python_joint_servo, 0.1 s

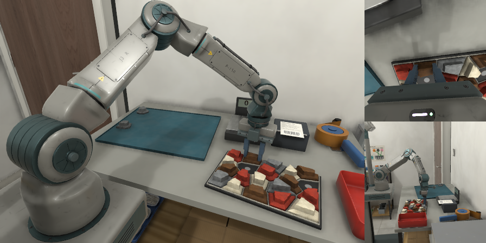R joints 10 54 -47 93 47 54 -62, 483 -363 31, 0 0 -100, -19 -98 0, 37. Torso joints 524. Base. Camera -179 -363 455, 84 33 -43, 36 -93 -1
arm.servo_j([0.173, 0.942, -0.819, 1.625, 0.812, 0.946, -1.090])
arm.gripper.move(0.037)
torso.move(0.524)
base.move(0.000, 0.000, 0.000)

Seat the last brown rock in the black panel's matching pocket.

arm.gripper.move(0.049)
